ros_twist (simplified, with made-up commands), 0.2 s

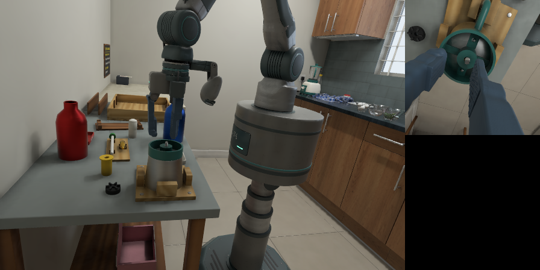R 494 226 976, 0 0 -100, -100 4 0, 35. Base. Camera 633 806 1171, -35 -89 -31, -94 33 12

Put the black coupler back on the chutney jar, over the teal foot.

twist: {linear: {x: 0.205, y: -0.016, z: 0.007}, angular: {x: -0.04, y: 0.13, z: 1.34}}
gripper: {position: 0.045}
cmd_vel: {linear: {x: 0.000, y: 0.000}, angular: {z: 0.00}}
